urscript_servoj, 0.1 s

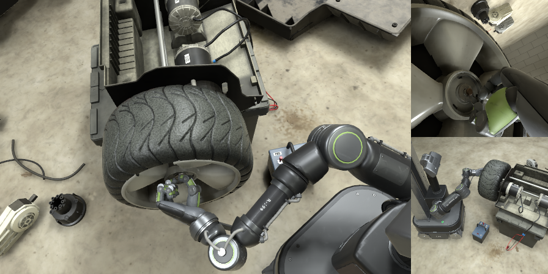R joints 120 -19 81 82 -143 -93 -8, 472 230 429, 83 -53 15, 55 76 -35, 2, tips 19 36 99, 22 58 96, 7 50 65, -12 47 58, -26 45 54. Torso joints 33. Camera 172 295 1119, 42 -23 -88, -63 -77 -10
servoj([2.0883, -0.3379, 1.4196, 1.4393, -2.4937, -1.6165, -0.1444])
rq_move(249)
set_thumb([0.019, 0.036, 0.099])
set_index([0.022, 0.058, 0.096])
set_middle([0.007, 0.050, 0.065])
set_ring([-0.012, 0.047, 0.058])
set_little([-0.026, 0.045, 0.054])
set_torso([0.033])

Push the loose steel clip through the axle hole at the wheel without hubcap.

servoj([2.0662, -0.3362, 1.4288, 1.4392, -2.5172, -1.6257, -0.1547])
rq_move(255)
set_thumb([0.020, 0.041, 0.096])
set_index([0.022, 0.057, 0.095])
set_middle([0.007, 0.050, 0.066])
